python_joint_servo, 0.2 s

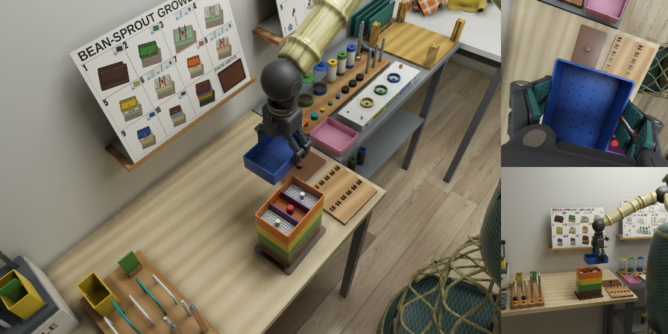R joints 125 17 55 106 -65 -66 -2, 682 32 1023, 4 -8 -100, -96 26 -6, 100. Torso joints 642. Base. Camera 399 642 1767, 34 -54 -77, -89 -45 -8
arm.servo_j([2.176, 0.304, 0.964, 1.844, -1.131, -1.149, -0.040])
arm.gripper.move(0.100)
torso.move(0.642)
base.move(0.000, 0.000, 0.000)

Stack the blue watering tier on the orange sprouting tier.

arm.servo_j([2.190, 0.244, 1.007, 1.855, -1.103, -1.155, 0.020])
arm.gripper.move(0.092)
torso.move(0.641)
